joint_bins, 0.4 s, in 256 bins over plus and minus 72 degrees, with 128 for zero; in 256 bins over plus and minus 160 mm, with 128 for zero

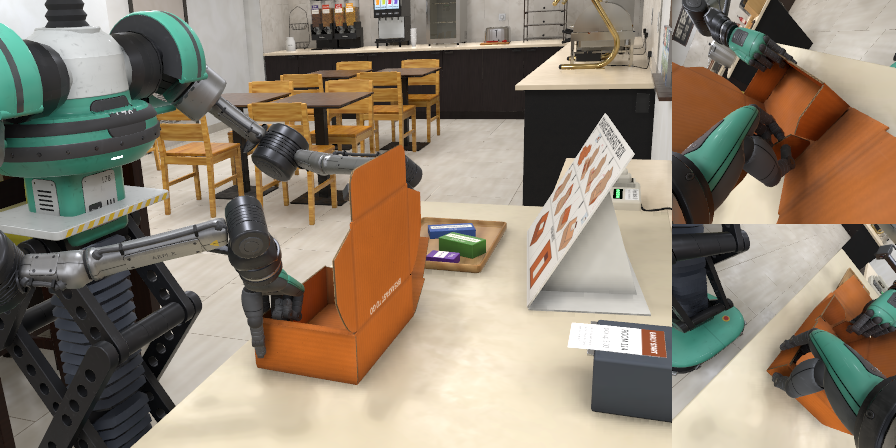R joints 34 32 -40 92 72 -88 -67, 416 -116 35, 1 -12 -99, -24 96 -12, 24, tips 18 34 124, 25 94 128, 6 53 122, -10 43 53, -22 42 51. L joints 38 30 -37 78 82 -73 -82, 508 116 40, 20 -12 -97, 13 99 -10, 0, tips 20 -36 106, 19 -50 107, 7 -45 62, -10 -43 56, -22 -42 50. Torso joints 355. Base. Camera 943 -921 495, -43 86 -28, 90 43 -5

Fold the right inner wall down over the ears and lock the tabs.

126 129 133 129 136 128 124 33 128 125 129 127 129 128 129 129 128 128 128 128 128 128 128 128 128 128 129 128 128 128 0 128 128 128 128 128 128 128 128 128 128 128 128 128 128 128 128 128 128 128
